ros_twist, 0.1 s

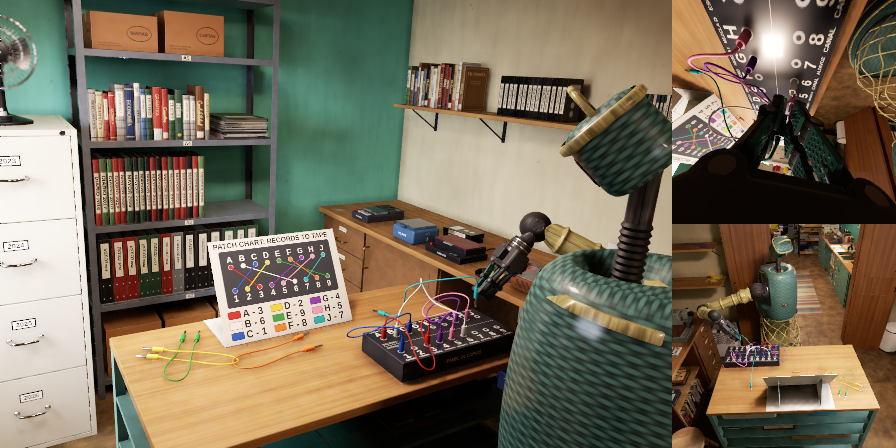R 507 -483 1004, 31 53 -79, -86 51 0, 13. Camera -149 907 1575, 64 -72 -26, -74 -67 5

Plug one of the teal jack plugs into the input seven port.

twist: {linear: {x: -0.023, y: 0.003, z: -0.040}, angular: {x: 0.10, y: -0.04, z: 0.01}}
gripper: {position: 0.000}
